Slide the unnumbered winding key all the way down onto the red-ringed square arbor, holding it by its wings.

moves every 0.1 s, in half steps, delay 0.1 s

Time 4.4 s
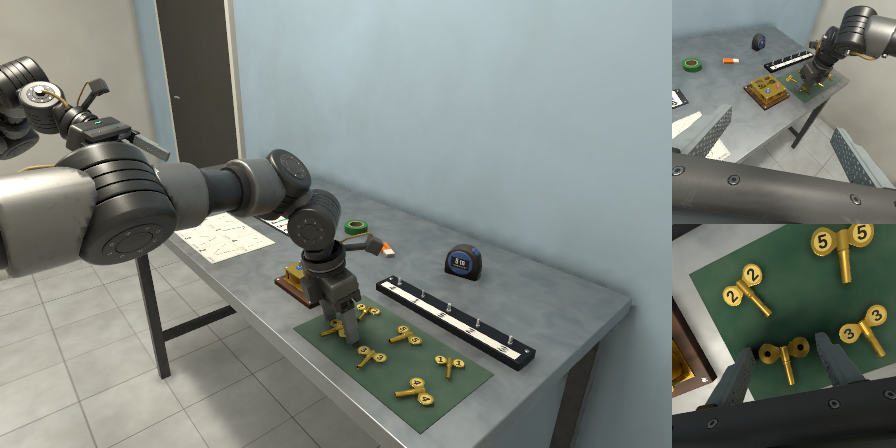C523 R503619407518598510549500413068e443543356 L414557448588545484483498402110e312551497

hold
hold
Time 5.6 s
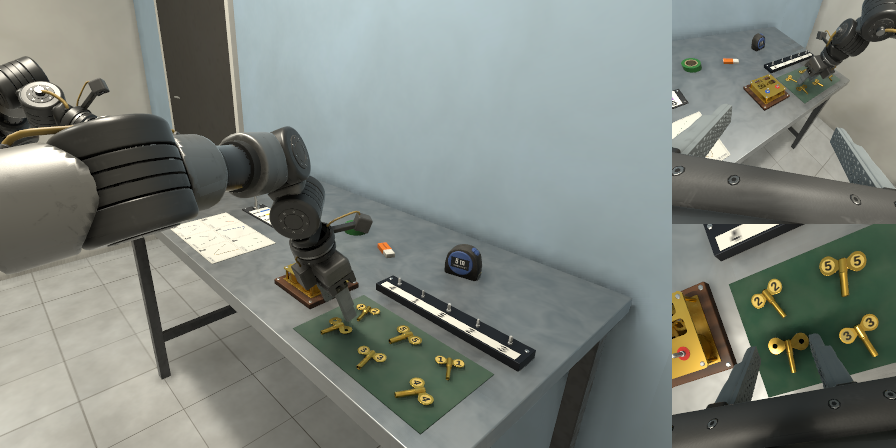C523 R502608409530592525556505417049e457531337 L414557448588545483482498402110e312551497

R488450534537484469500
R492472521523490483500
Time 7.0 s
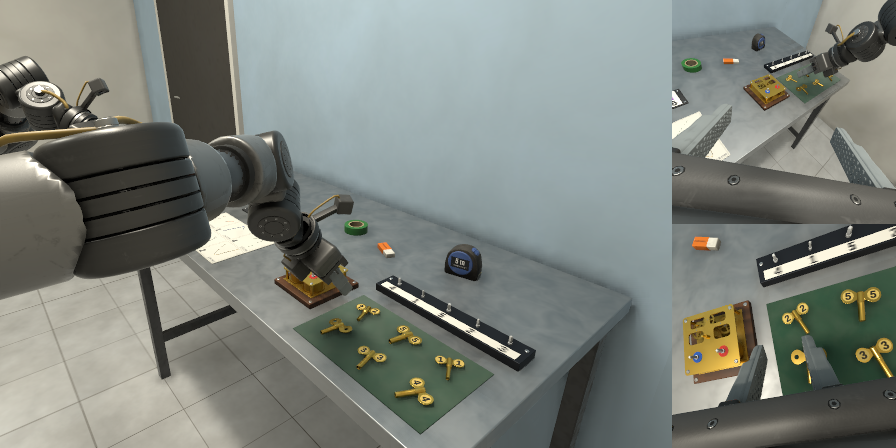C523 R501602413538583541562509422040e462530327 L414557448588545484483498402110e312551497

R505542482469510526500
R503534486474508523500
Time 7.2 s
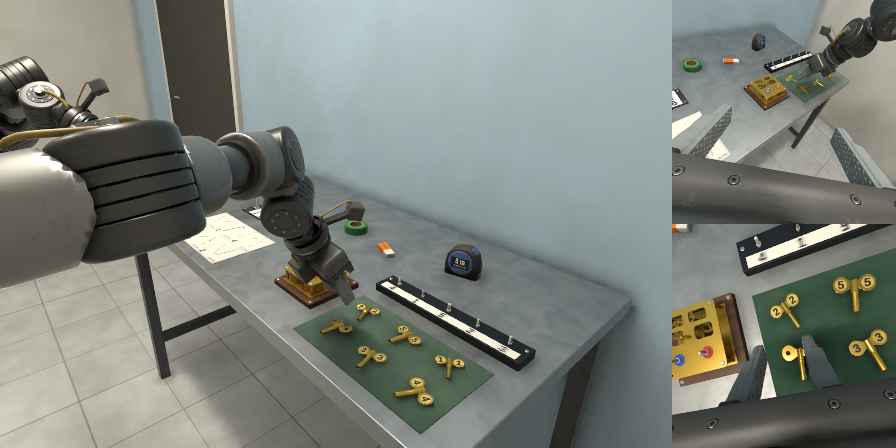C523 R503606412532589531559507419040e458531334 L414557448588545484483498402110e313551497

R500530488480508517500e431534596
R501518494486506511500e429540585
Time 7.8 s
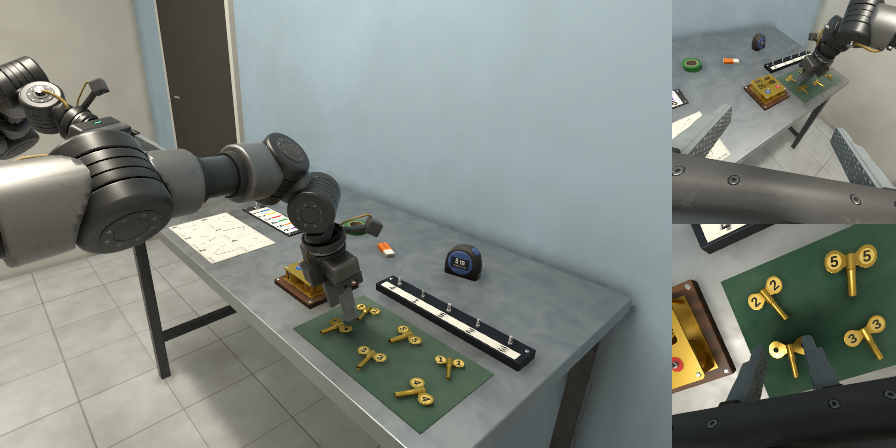C523 R503614410518598512553500415040e442541357 L414557448588545484483498402110e312551497

R501522497e507500493
R502514499e505502497
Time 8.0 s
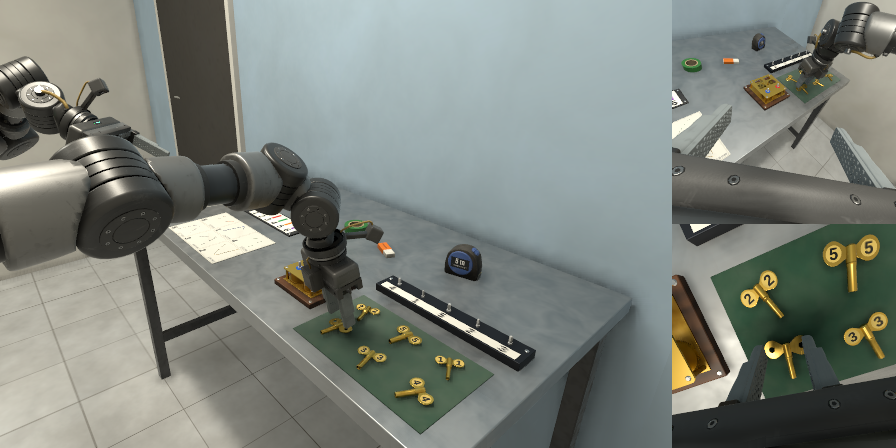C523 R503617409517598511553500415040e442541356 L414557448588545484483498402110e312551497

R500508500e500508500
Re495512503
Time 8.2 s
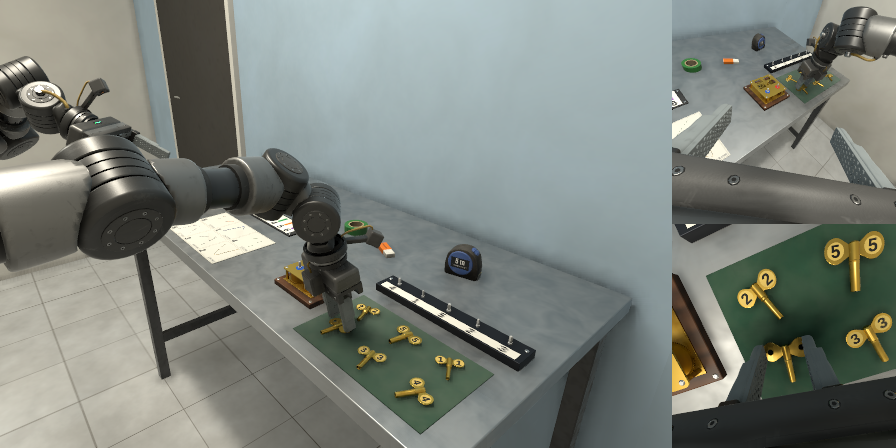C523 R503618409517598511553500415040e442541356 L414557448588545484483498402110e312551497

R500502500
R500500500
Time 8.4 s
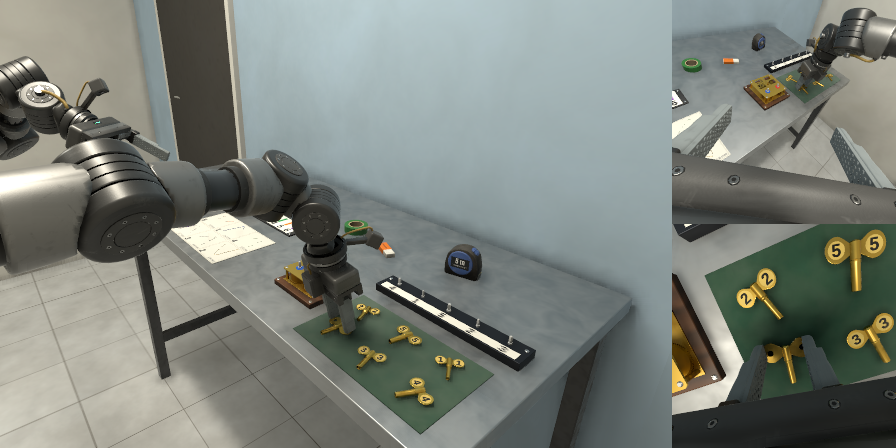C523 R503618409517598511553500415040e442543357 L414557448588545484483498402110e312551497

R499496498e505490497
R500492500500500500528e504486495
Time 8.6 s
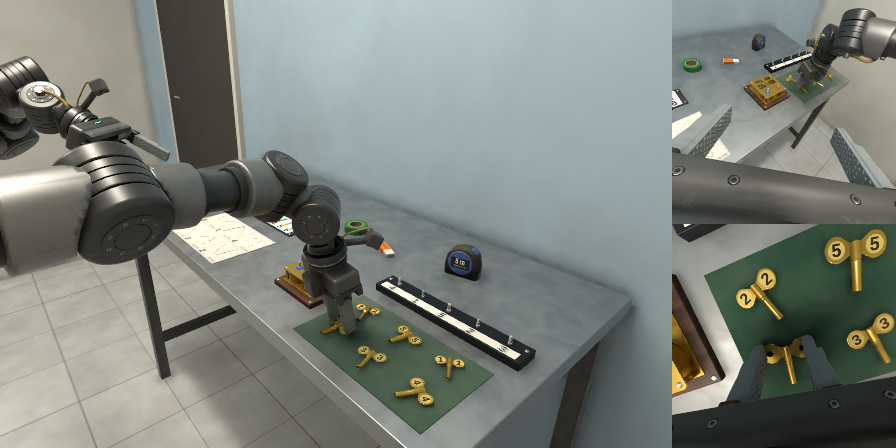C523 R503618409517598511553500415040e442542357 L414557448588545484483498402110e312551497

R502488499e501490497
R500490500e496498500
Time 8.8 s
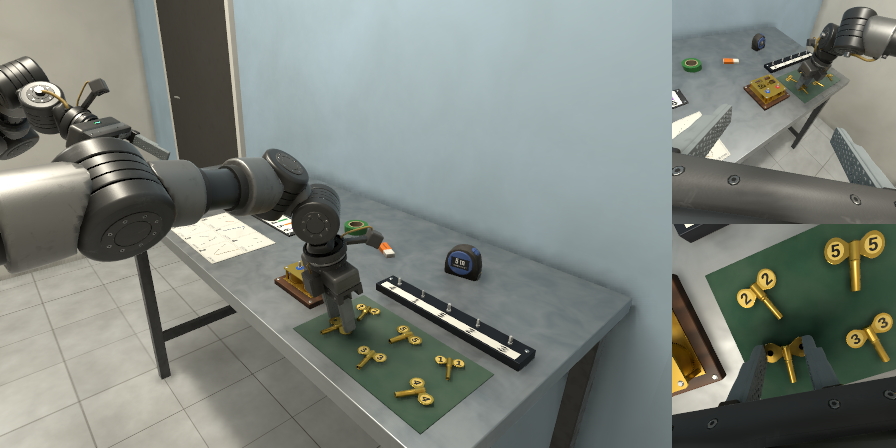C523 R503617409518598511553500415043e442541356 L414557448588545484483498402110e312551497

R500492500e496500500
R500496500e497500499
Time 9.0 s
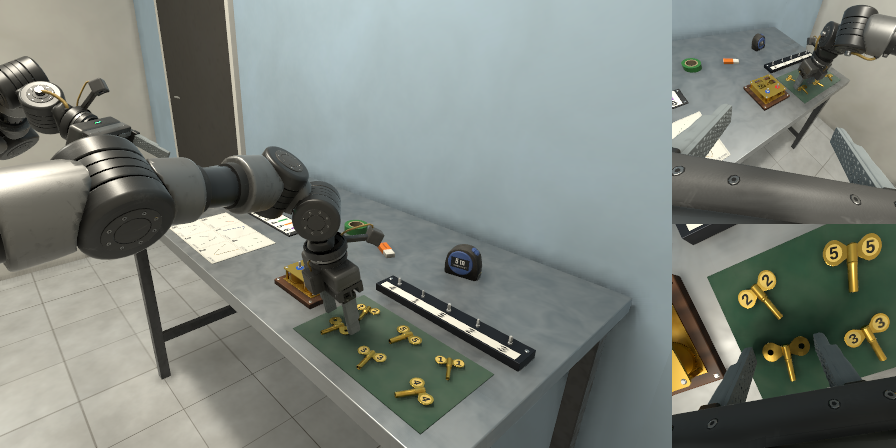C523 R503616409517598511553500415068e442541357 L414557448588545484483498402110e312551497

Re498502501
hold
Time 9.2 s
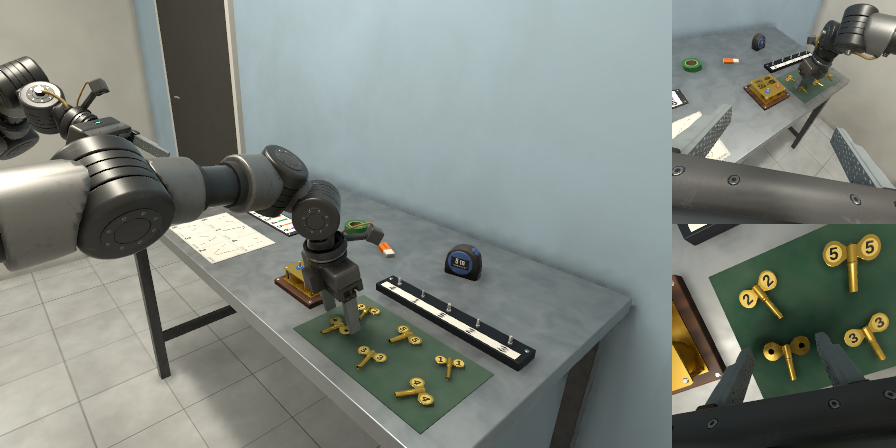C523 R503616409517598511553500415068e442541357 L414557448588545484483498402110e312551497

hold
R500510500501500497500
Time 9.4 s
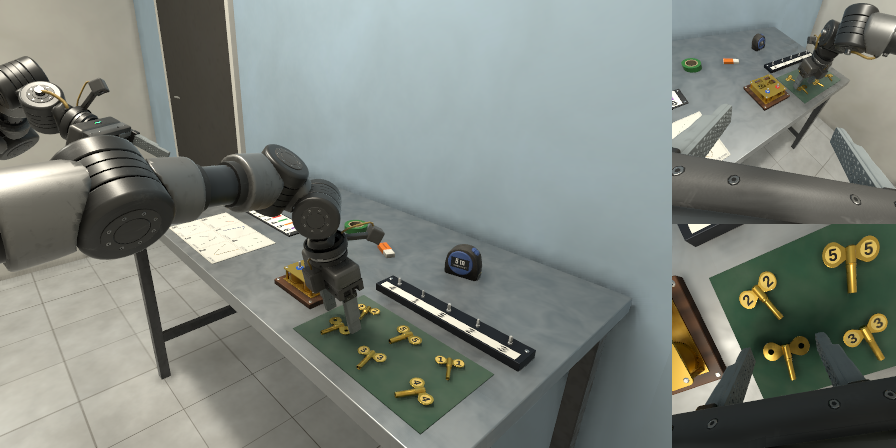C523 R503616409517598511553500415068e442541357 L414557448588545484483498402110e312551497

R502518499502498496500
R501518497
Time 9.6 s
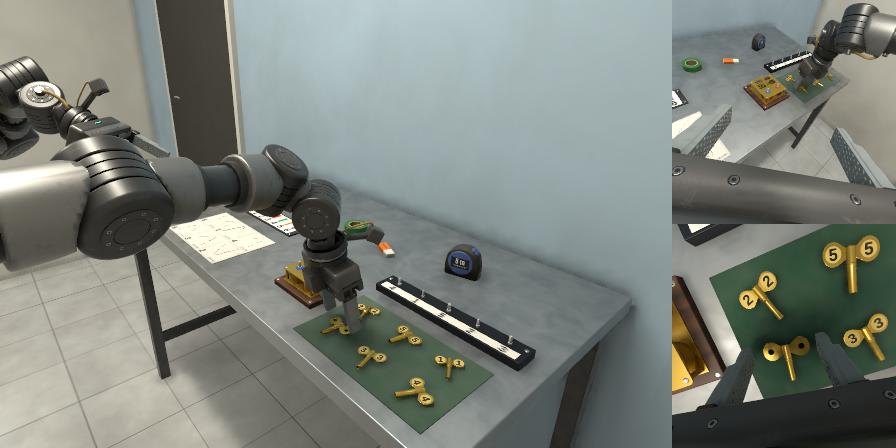C523 R503617409518598511553500415068e443542356 L414557448588545484483498402110e312551497

R501512497
R499508498
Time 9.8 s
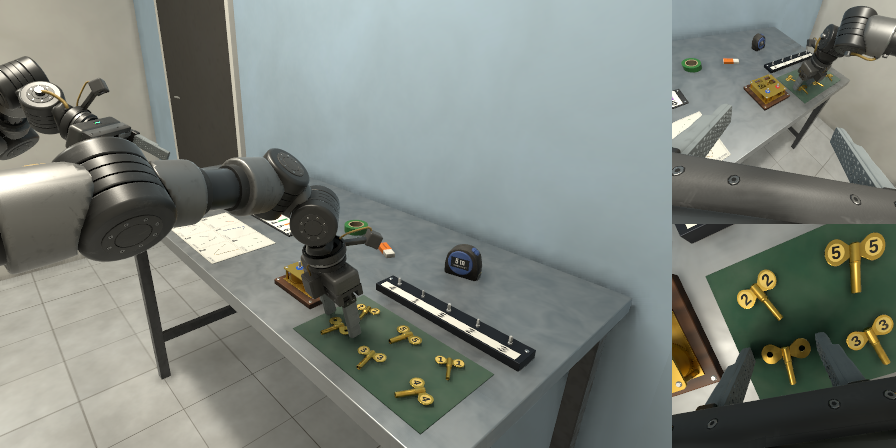C523 R503618409519597512554500416068e443541356 L414557448588545484483498402110e312551497

R500504500
hold
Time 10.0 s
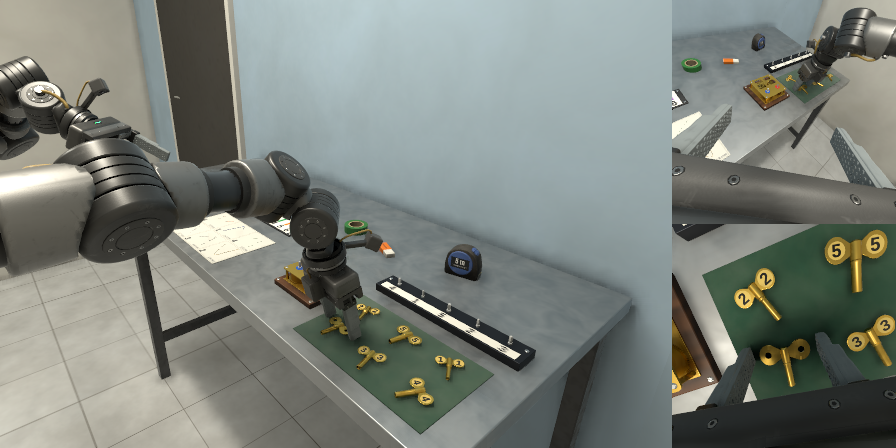C523 R503619409519597512554500416068e443542355 L414557448588545484483498402110e312551497

hold
hold
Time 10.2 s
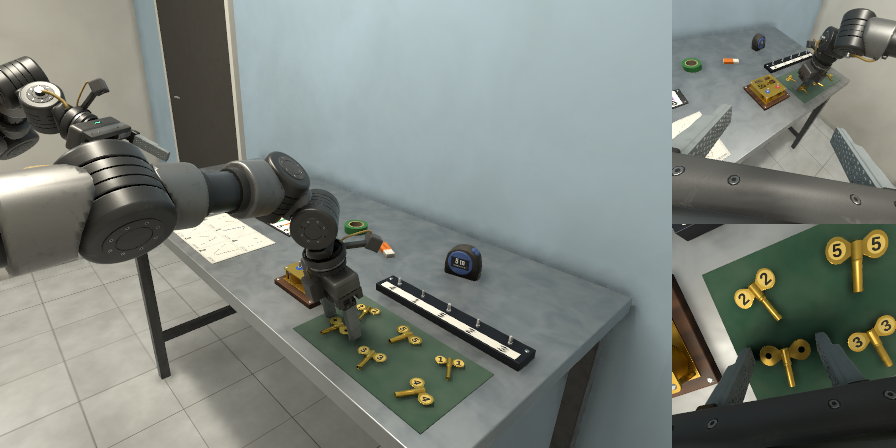C523 R503619409519597512554500416068e443542355 L414557448588545484483498402110e312551497

R500500500500500500472
hold
hold
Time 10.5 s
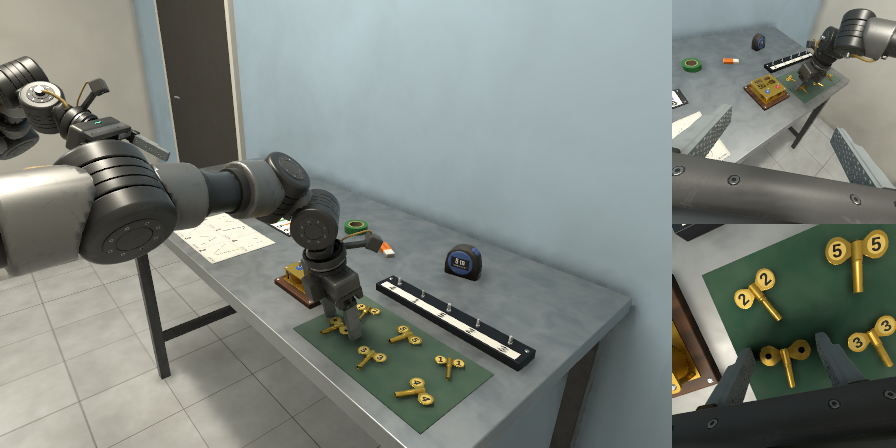C523 R503619409519597512554500416068e443542356 L414557448588545484483498402110e312551497

hold
hold
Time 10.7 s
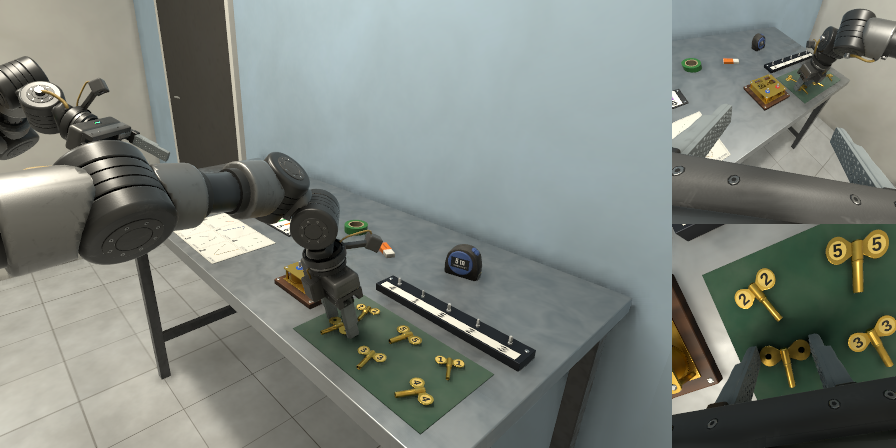C523 R503619409519597512554500416054e443542356 L414557448588545484483498402110e312551497

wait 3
R500480500503498498500
R501462502507498493500
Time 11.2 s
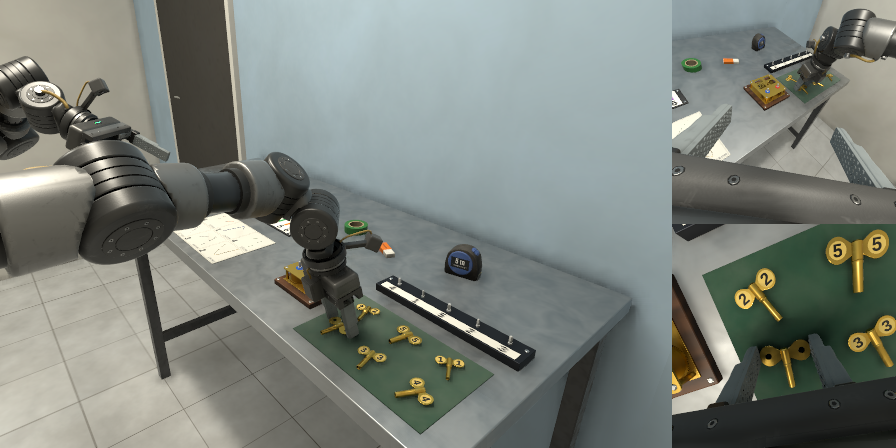C523 R503619409519597512554500416054e443542356 L414557448588545484483498402110e312551497

R500446507518494487500
R494442513525490480500e572434397
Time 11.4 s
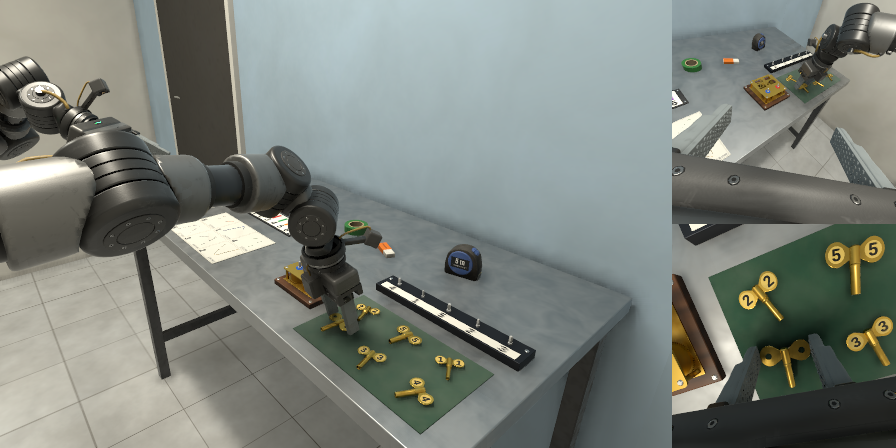C523 R503615410522596515555501416054e449534349 L414557448588545483483498402110e312551497

R494434520533486474500e573452387
R492430529539484468500
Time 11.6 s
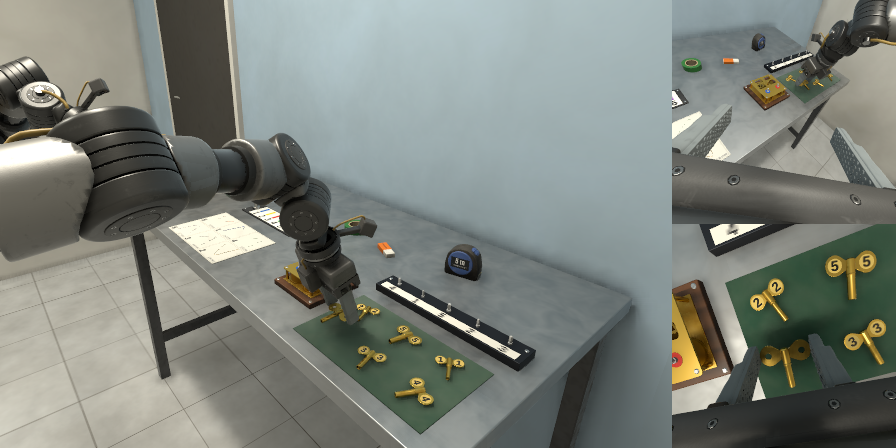C523 R503610411528593525558504419054e456529338 L414557448588545483482498402110e312551497

R491434534542482466500
R484440538546482464500
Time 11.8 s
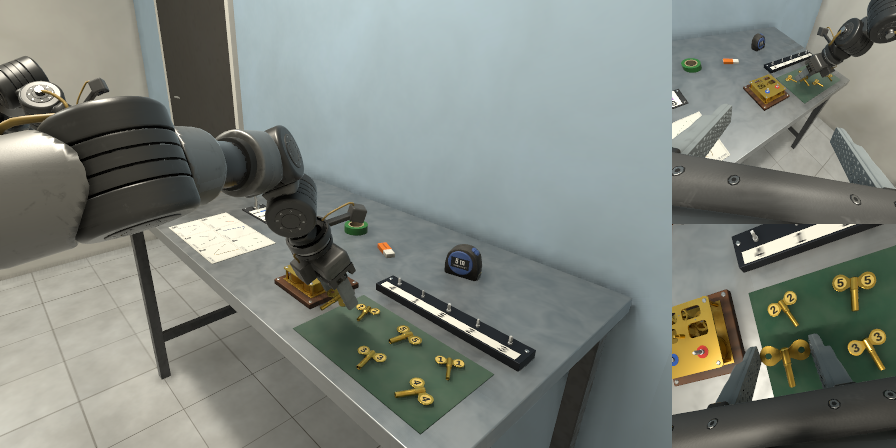C523 R502605413534587534562507421054e459527333 L414557448588545483482498402110e312551497

R482450540546482464500
R482460540546482464500
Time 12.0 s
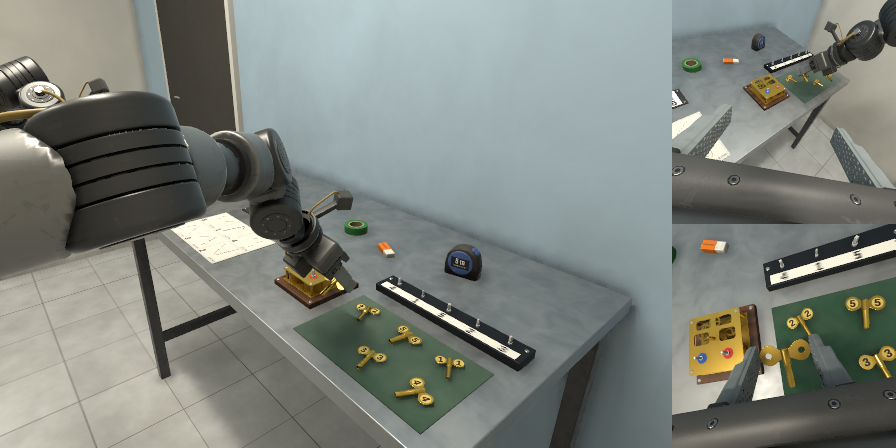C523 R500597418543573552569511428054e464526321 L414557448588545483482498402110e312551497

R482470540546482464500
R482480540546482464500
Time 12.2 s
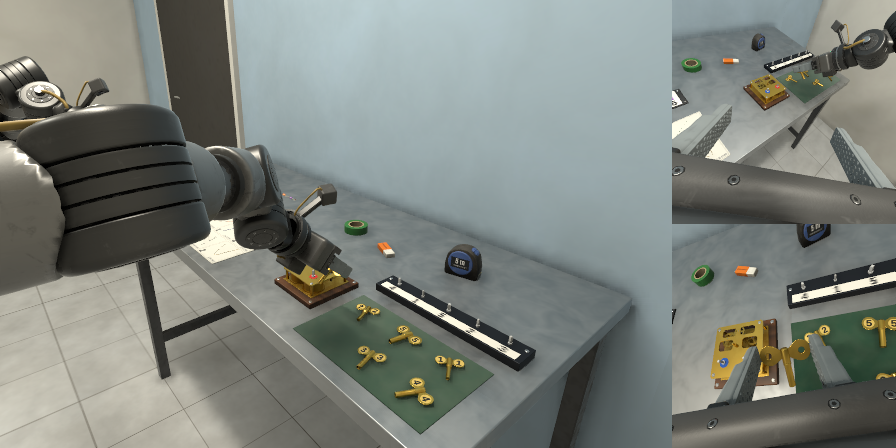C523 R499594421547563562573512432054e465528319 L414557448588545483483498402110e312551497

R480488536546482464500e512562481
R483494532546482464500e506572494
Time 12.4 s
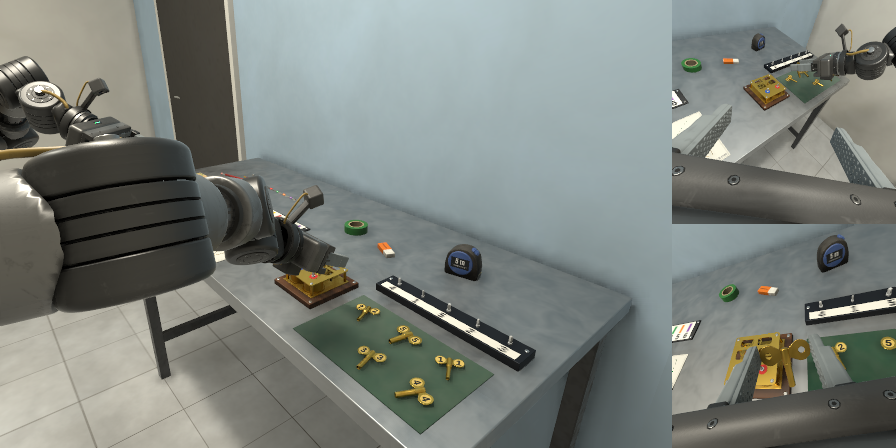C523 R497591424550547573578513439054e467532315 L414557448588545483483498402110e312551497

R481502526545480462500e501600497
R482508521546482461500e492628505
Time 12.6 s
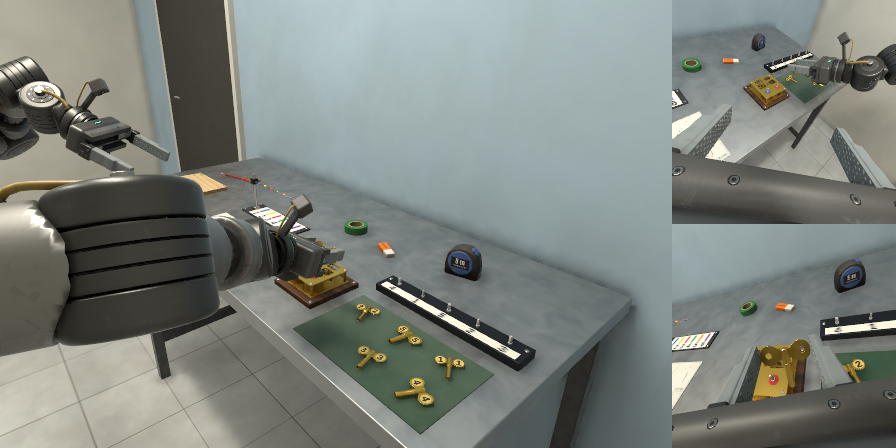C523 R495590428549525583584512447054e467543314 L414557448588545484483498402110e312551497

R484514512545482462500e481638512
R484516505541484467500e474628514
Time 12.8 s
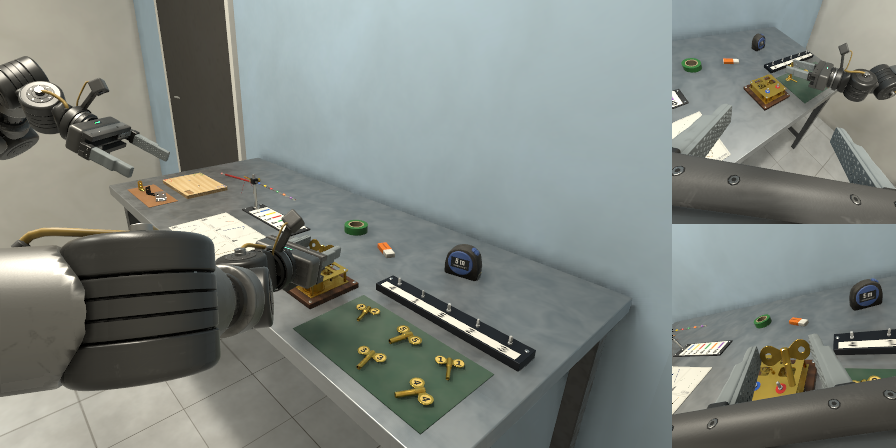C523 R494590430547512587587510452054e467549314 L414557448588545484483498402110e312551497

R487516499534488471500
R486516497524490478500
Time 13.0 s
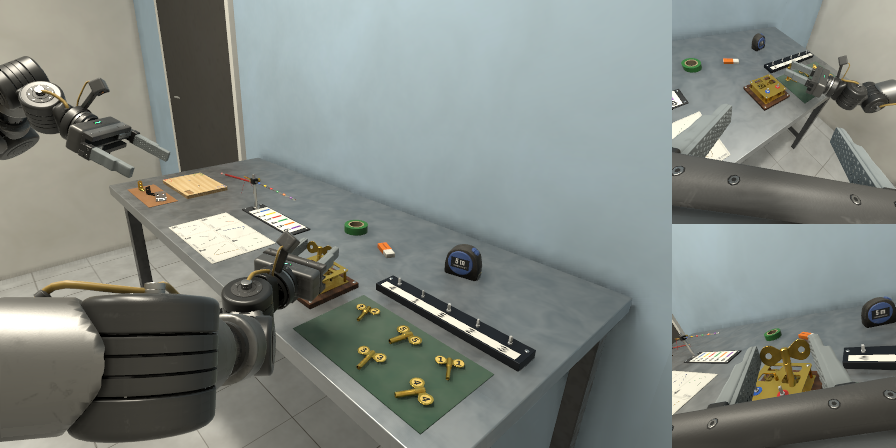C523 R493592430542491590591505458054e464566316 L414557448588545484483498402110e312551497

R489512498515494483500
R494508499510496489500
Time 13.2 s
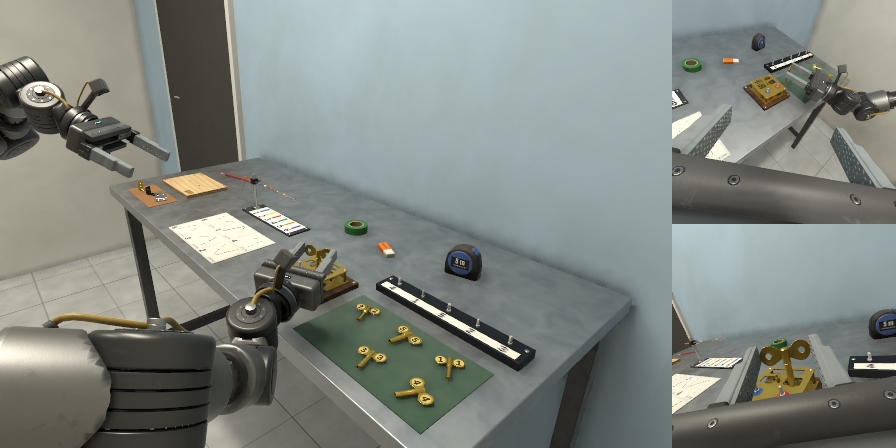C523 R492593430539483590592503461054e462569316 L414557448588545484483498402110e312551497

hold
R499502498503498498500
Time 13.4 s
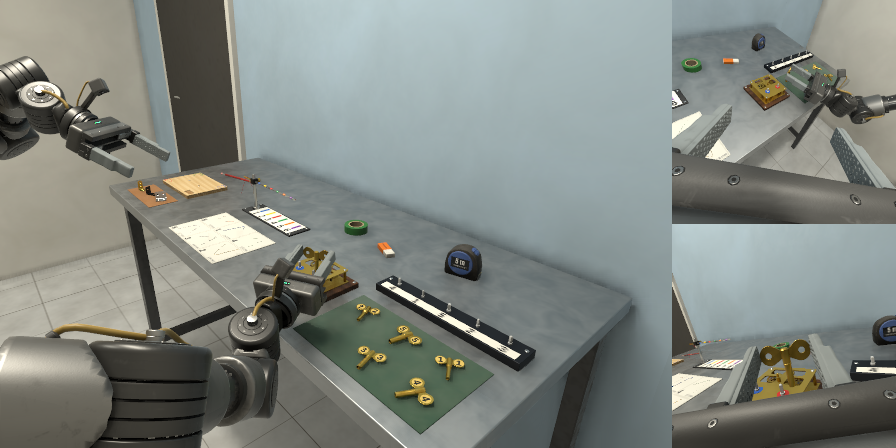C523 R491594430537479590592501462054e461572318 L414557448588545484483498402110e312551497

hold
hold
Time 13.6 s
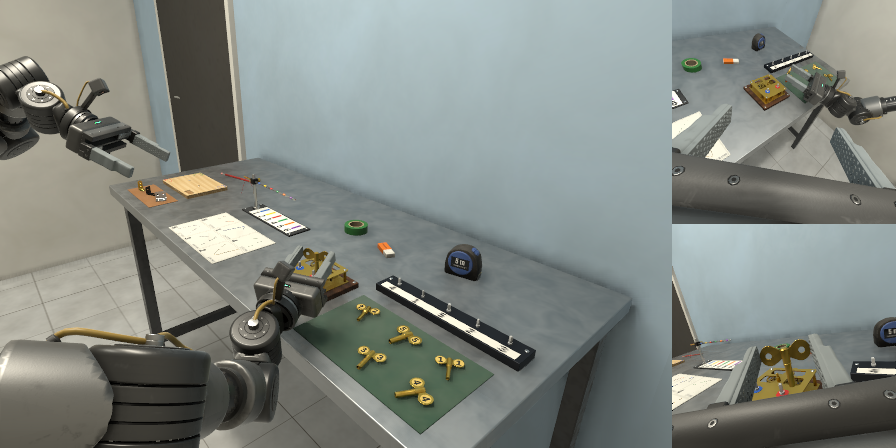C523 R491594430537477590593500463054e460573318 L414557448588545484483498402110e312551497

hold
R499502503
R499500506
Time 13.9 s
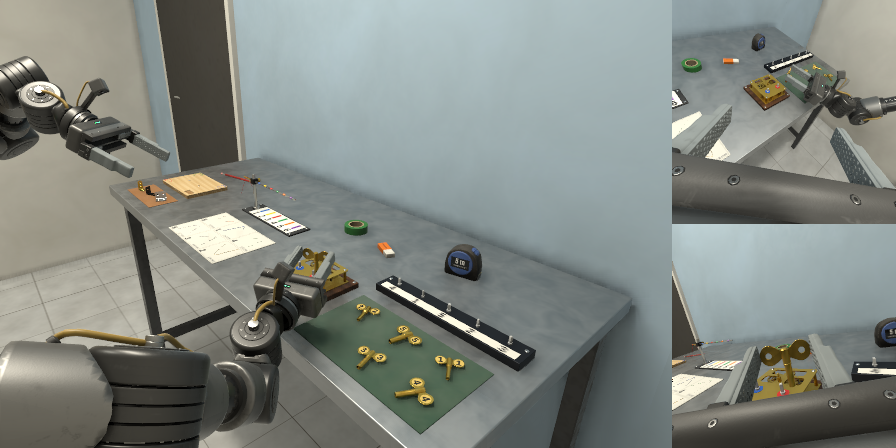C523 R491594430536477590593500463054e460574318 L414557448588545484483498402110e312551497

R498500508
R496500509
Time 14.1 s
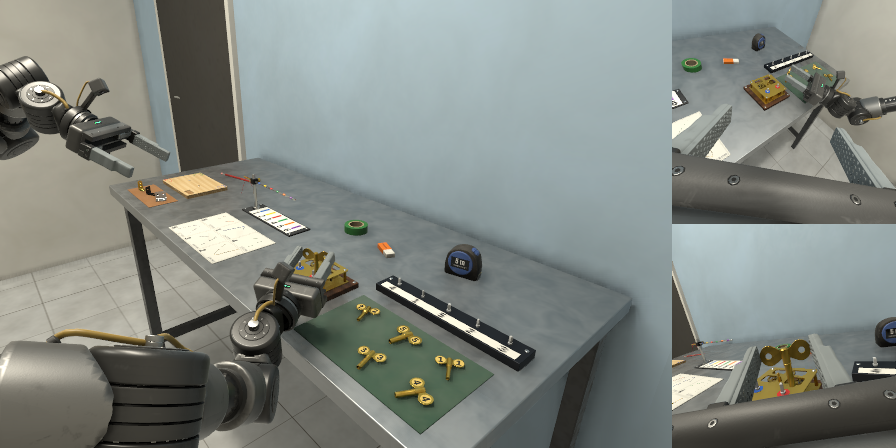C523 R491594430536477590593500463054e460574318 L414557448588545484483498402110e312551497

R495500510
R496500512
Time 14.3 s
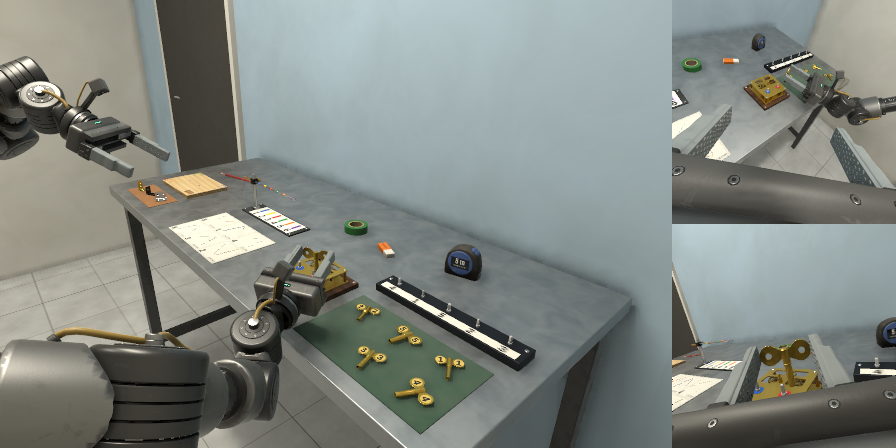C523 R491594431536477590593500463054e460574319 L414557448588545484483498402110e312551497

R498500511
R498500511
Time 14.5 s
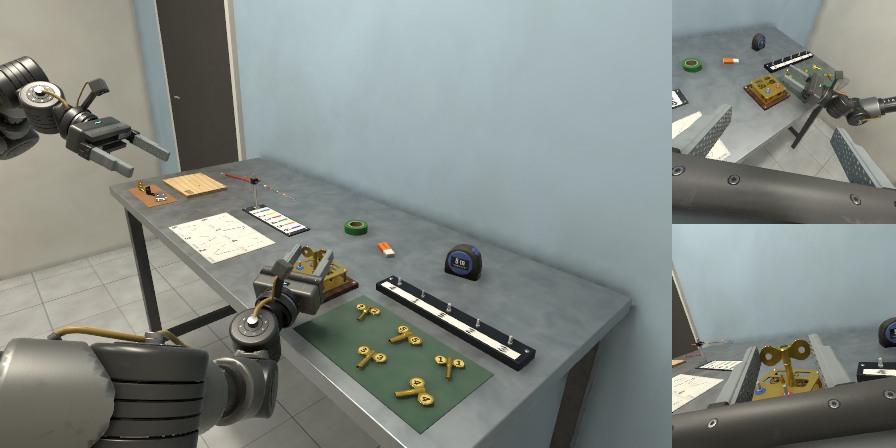C523 R490594433536477590593500463054e459574321 L414557448588545484483498402110e312551497

R496500509
R496498509
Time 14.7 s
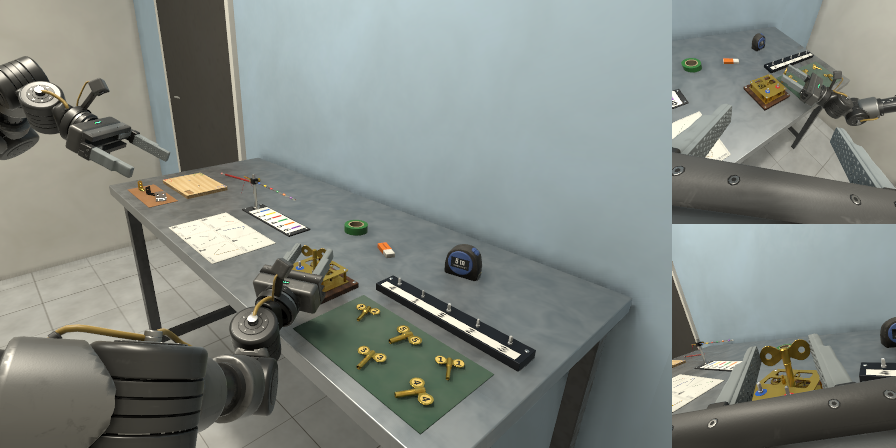C523 R490594433536477590593500463054e459574321 L414557448588545484483498402110e312551497

R498500511
R498500511
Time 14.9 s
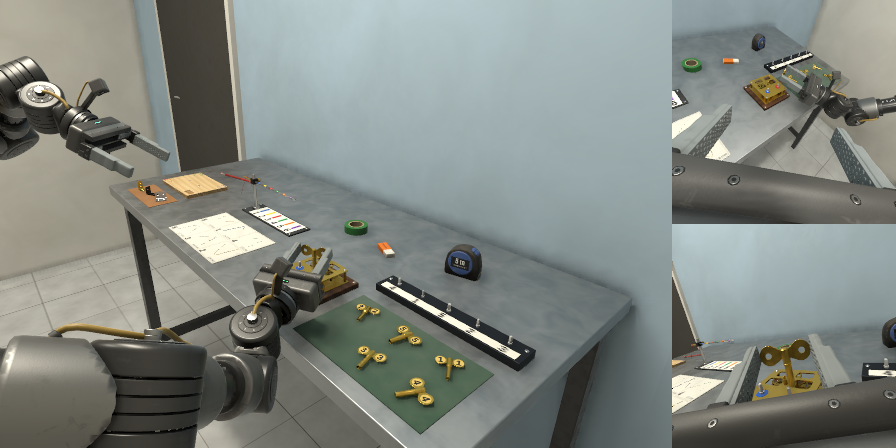C523 R490594435536477590593500463054e458575322 L414557448588545484483498402110e312551497

R498500511
R498500508
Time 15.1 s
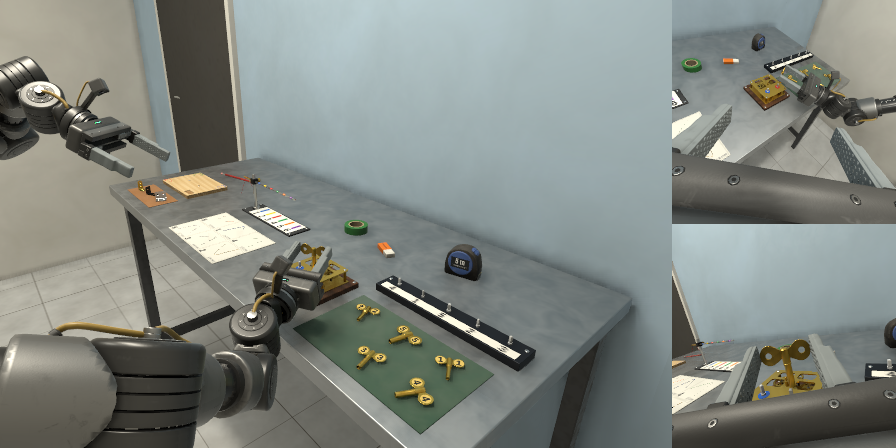C523 R490594436536477590593500463054e458575323 L414557448588545484483498402110e312551497

R497502507
R498504504
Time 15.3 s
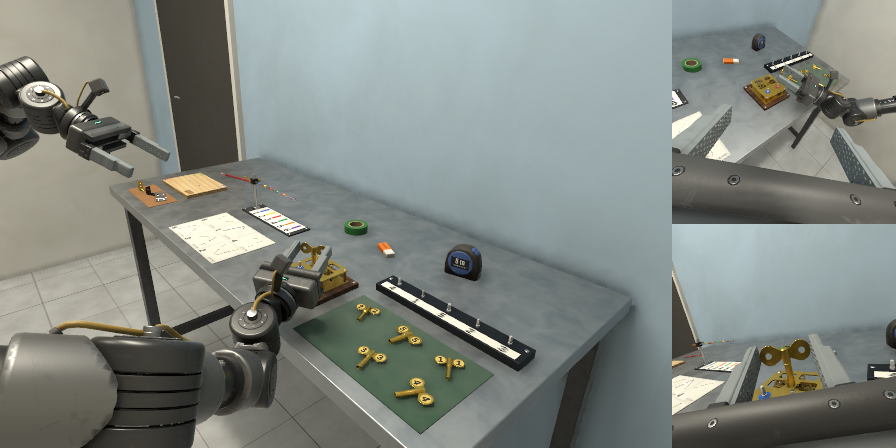C523 R489594437536477590593500463054e458575323 L414557448588545484483498402110e312551497

R498504501
R500506500
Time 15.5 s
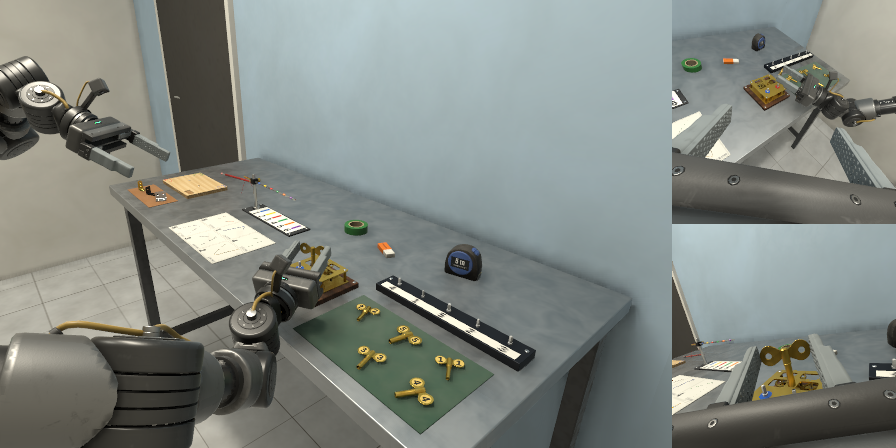C523 R489595437536477590593500463054e457576324 L414557448588545484483498402110e312551497

R499506498
R500506500
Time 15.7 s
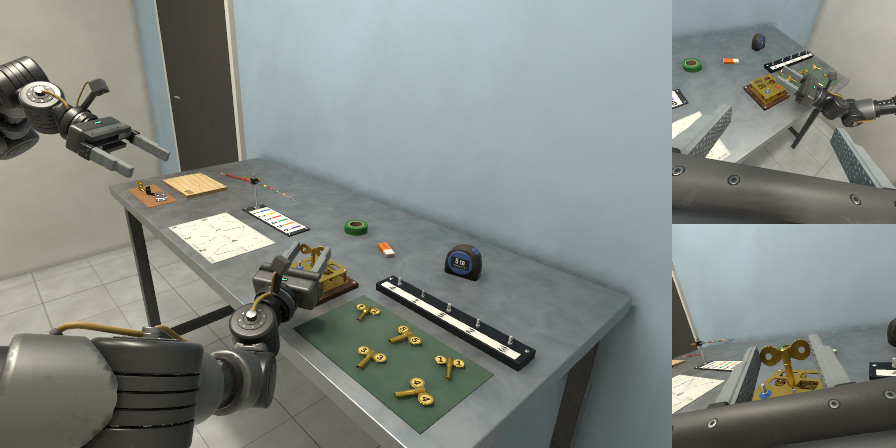C523 R489596437536477590593500463054e457576324 L414557448588545484483498402110e312551497

R500506500
R500508500
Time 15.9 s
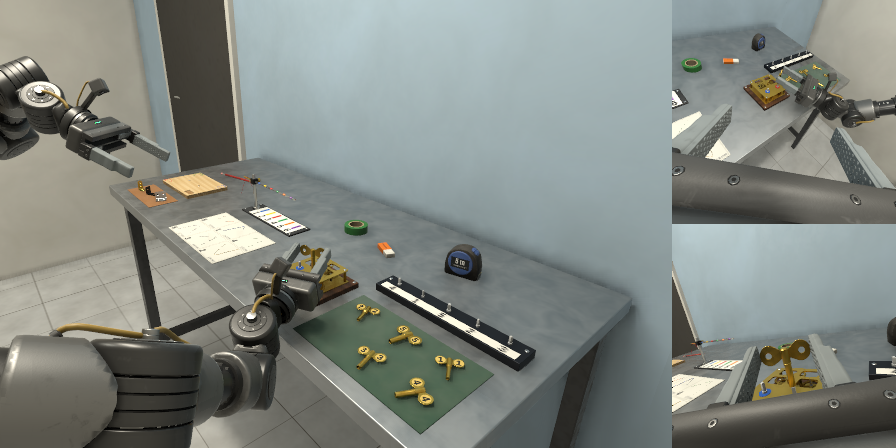C523 R489596437536477590593500463054e457577324 L414557448588545484483498402110e312551497

R499510498
R500512500
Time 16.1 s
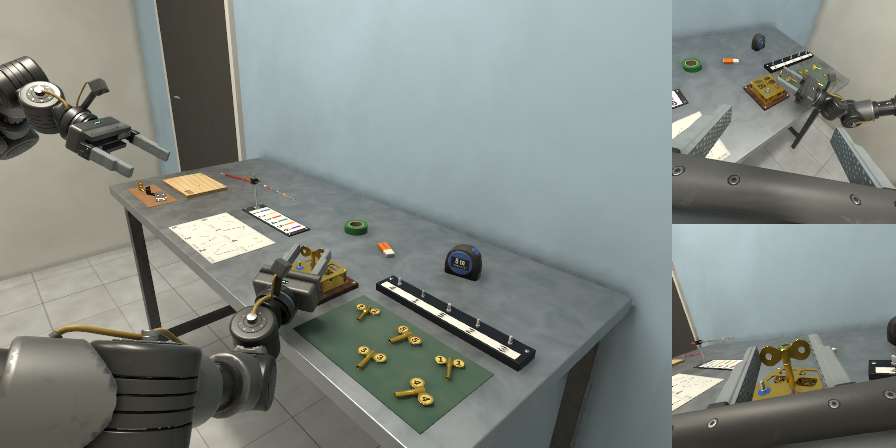C523 R489596437536477590593500463054e456578325 L414557448588545484483498402110e312551497

R500514500
R500514500
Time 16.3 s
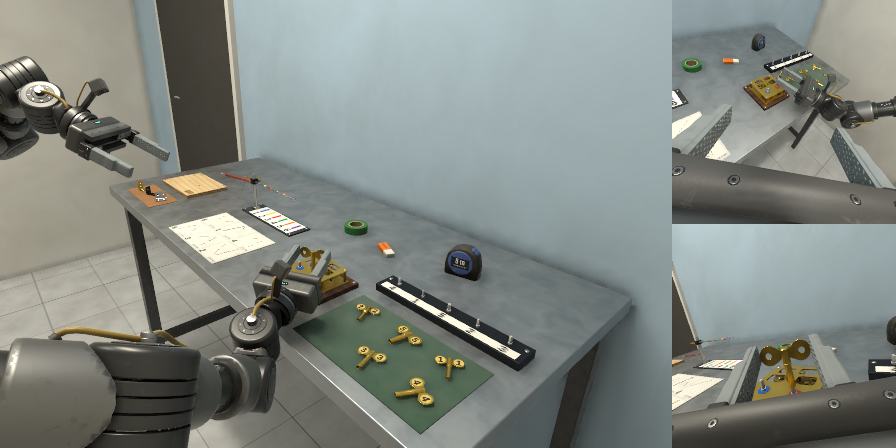C523 R489597437536476590593500463054e455578325 L414557448588545484483498402110e312551497

R500500500
hold
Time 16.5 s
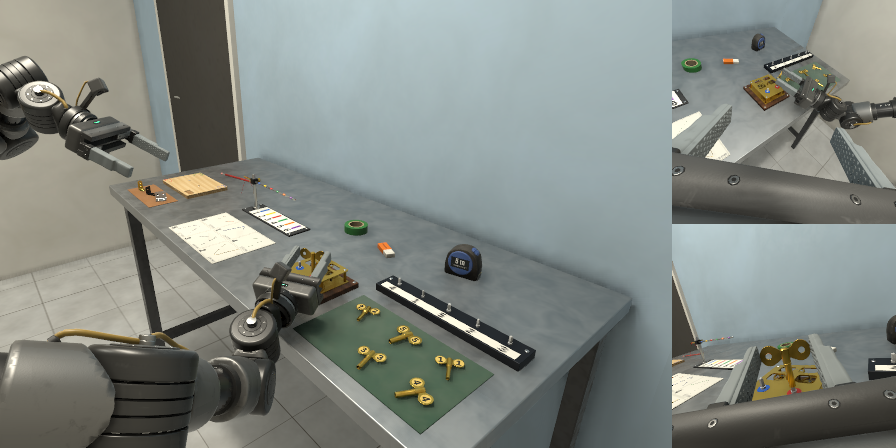C523 R489598437536477590593500463054e455579325 L414557448588545484483498402110e312551497

R501492502500500500500
hold
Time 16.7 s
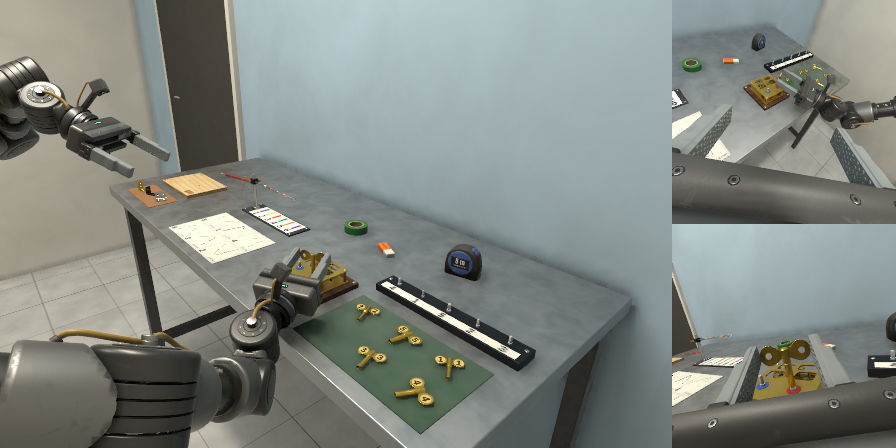C523 R489598437537478590593500463054e456578324 L414557448588545484483498402110e312551497

hold
hold
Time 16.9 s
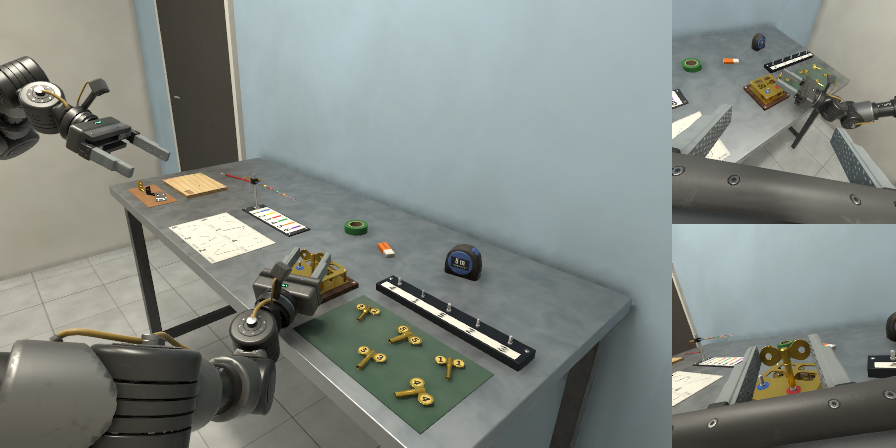C523 R489598437537478590593500462054e456578324 L414557448588545484483498402110e312551497

R500496500
R500500500500502500500
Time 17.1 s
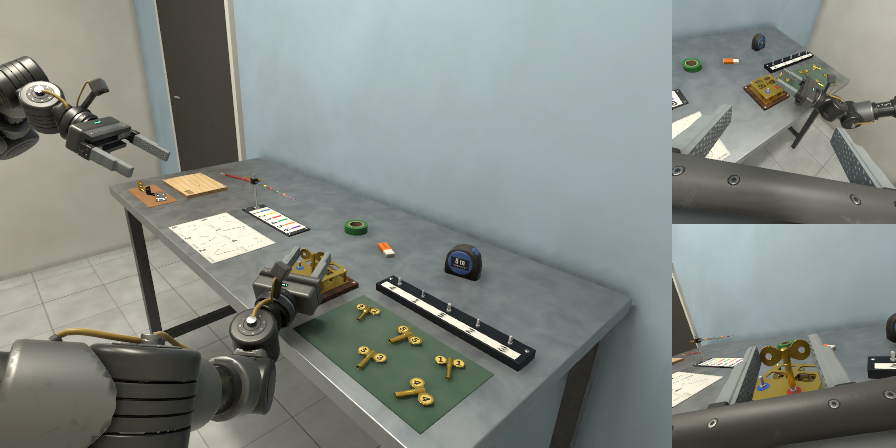C523 R489598437537478590593500462054e456578324 L414557448588545484483498402110e312551497

R500504500500504500500
R500508500500506500500
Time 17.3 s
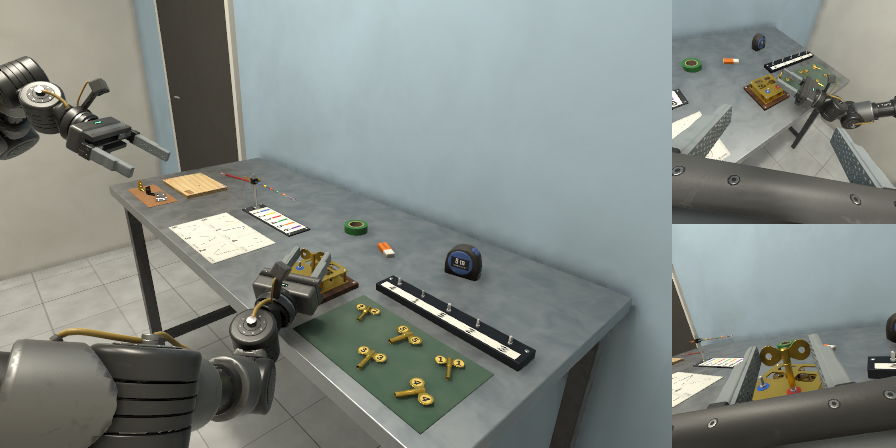C523 R489598437537478590592500462054e456578324 L414557448588545484483498402110e312551497

R500512500
R500510500500504500500
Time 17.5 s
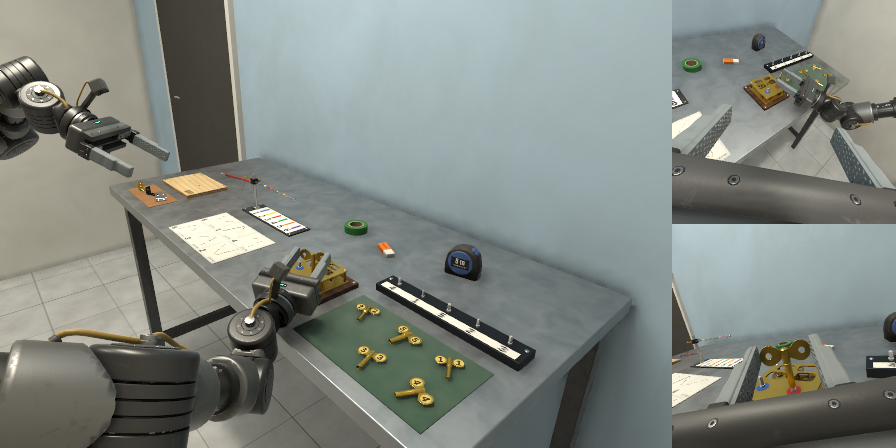C523 R489598437539477589592500460054e455579325 L414557448588545484483498402110e312551497

R500512500
R500508500
